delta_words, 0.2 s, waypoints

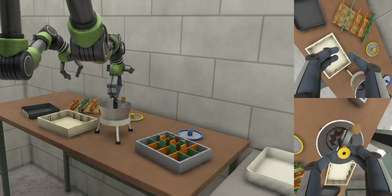R -136 299 1210, -4 99 -15, -27 -16 -95, 23, tips 0 -20 145, 12 21 147, -12 19 146. L -366 244 1364, 7 92 37, 95 -18 26, 22, tips 0 20 145, 12 -19 146, -12 -19 146. Base. Camera 497, 1 25 97, 100 -3 0

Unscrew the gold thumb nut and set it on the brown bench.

R right 2 up 2 cw 1 open 5t500497500i500503500m500503500 L right 0 tipaway 0 close 1t500500500i500500500m500500500 B500500500
